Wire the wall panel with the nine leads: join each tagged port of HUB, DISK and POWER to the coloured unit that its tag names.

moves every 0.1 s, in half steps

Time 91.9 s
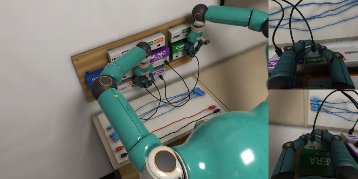C546 R561686489496600509417501444006t500487644i512510646m488510646e628631446 L496708459495600508403497474006t500512645i512489646m488489646e463640389

R493498513 L489498514t500481490i500516493m500515493
R493498517504500503500t500518492i500486494m500486494 L487498520t500478489i500518492m500517492
R490500521t500520490i500484493m500483492 L484500521504498500500t500476487i500520491m500519491
R489496523504502503500t500523488i500482491m500482491 L481496525505496502500
R490498521504502503500t500524487i500481491m500480490 L482498522
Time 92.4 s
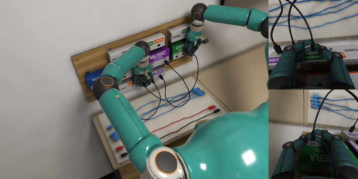C546 R560685491495599510417501444006t500487644i512510646m488510646e626630446 L495708461495599509404498474005t500511644i512488646m488488647e464640390

L489498514
R496500509500500500500 L495500507503500501500
R500502500498500496500 L502502499498502501500
R501504497498500496500 L504504498497502499500
R503504496 L504502498
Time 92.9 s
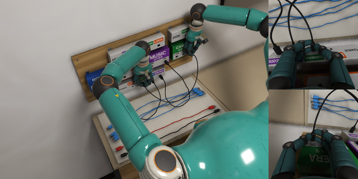C546 R560685491496600509417502444005t500488644i512510646m488510646e626630447 L495708461495600508403497474005t500511644i512489646m488488646e464640390

L504502498t500479489i500518492m500518492
R501502497498498501500 Lt500477487i500520491m500520491
hold
hold
Rt500523488m500481491 L502502499m500519491
R500500500t500517492i500487494m500487494 L499500498t500484492i500514494m500513494
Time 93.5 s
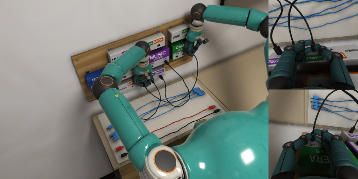C546 R560686491496600508417501444005t500488644i512510646m488510646e627631447 L495708461495600508403497474005t500511644i512489646m488489646e464640390

Rt500504498i500498498m500498498 Lt500496498i500503498m500503498
R501496497t500495501i500506500m500506500 L501498497t500506501i500496500m500495500
R504486489t500494501i500507500m500507500 L504486489t500507501i500494500m500495500
R509476478500502500500t500494501i500507501m500506500 L509474478t500507501m500495500
R519472457500504500500i500504501 L515470454500498500500
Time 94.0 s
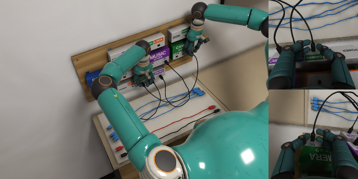C546 R561683489496600508417501444017t500482645i512516646m488516646e628629446 L496705459495600508403497475016t500517645i512484646m488484646e463638389

R525480438500508500500t500499500i500501500m500501500e546478480 L517476436500492500500t500501500i500499500m500499500e471464470
R525498438500518500500i500499500 L506488430500480500500
R520516445500530500500t500501500 L489502434500470500500
R515524454501536502500 L480508443499466498500
R512528461501538502500 L478510446501462497500
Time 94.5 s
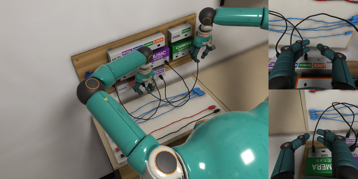C546 R567684474497599510408501462018t500482645i512517646m488518646e639627441 L496703442494599508410498456019t500519645i512483647m488483646e453632379

R513528462499538503500 L479512448502460499500
R512528461499538503500 L480510447500462500500
R513528462501538502500 L480510447500462500500
R513530464500538500500e512494492 L479510448502462499500
R512532465500538500500e511498495 L479510448502462499500e478490464
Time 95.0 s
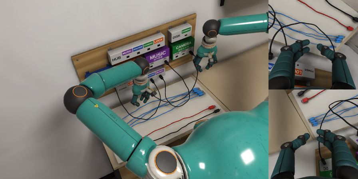C546 R570691465499599511400500493018t500482645i512517646m488517646e644627440 L491705429491599507429499429019t500519645i512483647m488483646e445631370

R510532466501538502500e510504497 L479510448502462499500e480486463
R511534468499538503500e508506498 L481510449501462497500e480492463
R511534468499540503500 L480510447499462498500
R509532469501540502500 L479510448500460500500
R510534466500538500500 L479516448500460500500
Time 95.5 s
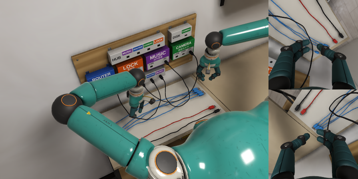C546 R573701455502599511405498533018t500482645i512517646m488517646e646628439 L485708413490599505462501407019t500519645i512483647m488483646e439629359

R510534466501538502500 L479518453502462499500
R511534468501538502500 L480520454502462499500
R511534468501538502500 L477522453502462499500
R511534468501538502500 L477524453502462499500
R511532468501538502500e496504502 L478526455502462499500
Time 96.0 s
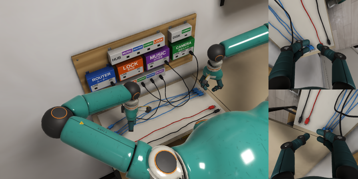C546 R576710446504599510423497563018t500482645i512517646m488517646e646631440 L478714400489599503498503400019t500519645i512483647m488483646e434631349

R511532468501540502500e495500503 L478526455500462500500
R510532466501540502500 L478526455500462500500
R510534466499538503500 L478524455502462499500
R513534467498532501500 L478524455502466499500e488506457
R510530471500526500500 L479524457500472500500e489506461
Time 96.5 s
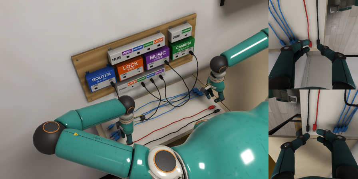C546 R579718438506599509447496585018t500482645i512517646m488517646e645633441 L473720389489599501529504404019t500519645i512483647m488483646e430634338

R505518479500514500500 L486516471500484500500e493504472
R503510492500506500500 L493508486500494500500
L498500496500498500500
hold
hold
